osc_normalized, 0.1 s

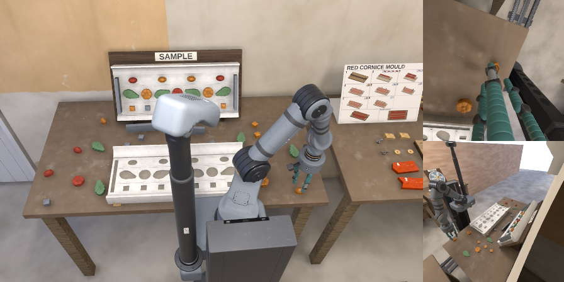R 291 -326 65, -1 0 -100, -54 -84 0, 46. Base. Camera -488 156 1314, 64 -7 -76, -9 -100 2

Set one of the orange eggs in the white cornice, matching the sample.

[-0.001, -0.003, -0.009, 0.010, 0.000, -0.012, 0.29, 0.000, 0.000, 0.000]
